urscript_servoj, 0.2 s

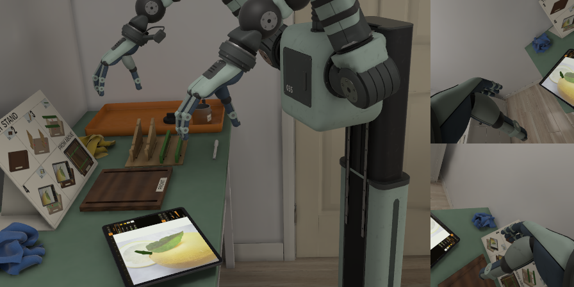R joints 148 12 47 94 52 -18 -8, 553 -89 362, 0 0 -100, 100 -3 0, 77, tips 13 -5 104, 18 83 105, 3 84 105, -10 84 102. L joints 162 -16 -49 113 -51 -20 -2, 468 313 379, 0 0 -100, -100 0 0, 81, tips 13 10 103, 18 -89 104, 3 -89 105, -11 -90 102. Torso joints 750. Base. Camera 734 1133 688, -30 -88 -37, -94 34 -6
servoj([2.5908, 0.2085, 0.8256, 1.6483, 0.9036, -0.3143, -0.1445]) # right
rq_move(13) # right
set_thumb([0.013, -0.005, 0.104]) # right
set_index([0.018, 0.083, 0.105]) # right
set_middle([0.003, 0.084, 0.105]) # right
set_ring([-0.010, 0.084, 0.102]) # right
servoj([2.8292, -0.2856, -0.8584, 1.9804, -0.8826, -0.3483, -0.0322]) # left
rq_move(0) # left
set_thumb([0.013, 0.010, 0.103]) # left
set_index([0.018, -0.089, 0.104]) # left
set_middle([0.003, -0.089, 0.105]) # left
set_ring([-0.011, -0.090, 0.102]) # left
set_torso([0.750])
set_base([0.000, 0.000, 0.0000])

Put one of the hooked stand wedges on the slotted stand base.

servoj([2.6119, 0.3321, 0.7703, 1.7878, 0.8895, -0.2280, -0.1472]) # right
rq_move(72) # right
set_thumb([0.013, 0.006, 0.104]) # right
set_index([0.018, 0.072, 0.105]) # right
set_middle([0.003, 0.073, 0.105]) # right
set_ring([-0.010, 0.073, 0.102]) # right
set_base([0.000, 0.000, 0.0003])
